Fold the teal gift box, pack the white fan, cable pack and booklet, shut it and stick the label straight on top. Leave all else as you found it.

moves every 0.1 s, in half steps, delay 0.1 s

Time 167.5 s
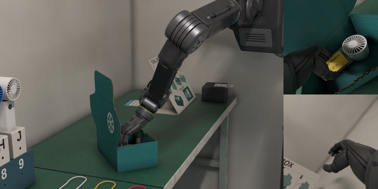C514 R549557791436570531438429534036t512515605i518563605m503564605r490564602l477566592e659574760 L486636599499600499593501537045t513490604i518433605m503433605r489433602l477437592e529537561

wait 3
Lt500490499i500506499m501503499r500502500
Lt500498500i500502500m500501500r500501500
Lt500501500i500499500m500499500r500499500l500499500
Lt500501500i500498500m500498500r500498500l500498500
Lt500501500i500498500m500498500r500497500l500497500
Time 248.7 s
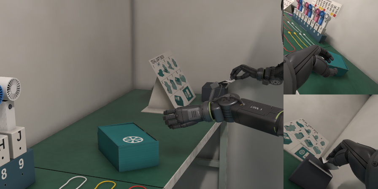C514 R607617785422556527447417519000t508537604i516539604m504545606r490542602l477540591e672572713 L521607603447531579583500555026t513480604i518441605m504442605r489441602l477439591e609590522

R505476496t510514495i501493497m500497499r500498499
R507456496t510511496i501495498m500498499
R509438495t509509497i501496498m500499499
R509434493t507507498i500497499m500498499r500499500
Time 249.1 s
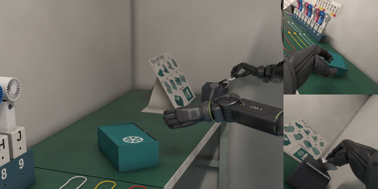C514 R607613785422556527447417519000t510537604i517539604m503545606r490541601l477540591e675570713 L521607603447531579583500555026t513480604i518441605m504442605r489441602l477439591e609590522

R507448494t507506498i500498499m500497498
Rt506505498m500496498
Rt506505499
Rt506505499i499499500m500497499
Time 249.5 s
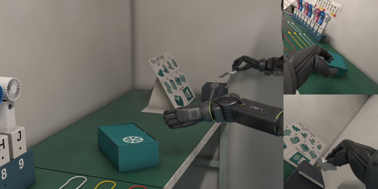C514 R608606785422556527447417519000t510536604i518538604m503545605r489540601l477540591e681566712 L521607603447531579583500555026t513480604i518441605m504442605r489441602l477439591e609590522

Rr500501500
hold
R496496493t506505499i500499500 L497498497498502501500t500502500i500498500m500498500r500498500l500499500
R471488465500494500500 L482492495483510505500
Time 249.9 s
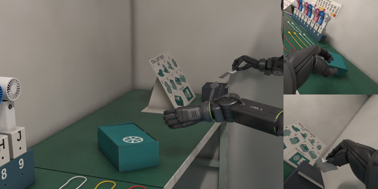C514 R608606785422556527447417518000t510536604i517539605m503545606r489541601l477540591e681566712 L521607603447531579583500555026t513480604i518441605m504441605r489441602l477439591e609590522

R443478431500490500500 L465486493465520510500r500498500
R421472406500484500500 L448488492452526516500
R411468392500482500500t505504499 L435494492447530517500
R407470387501482502500 L429498493444532516500
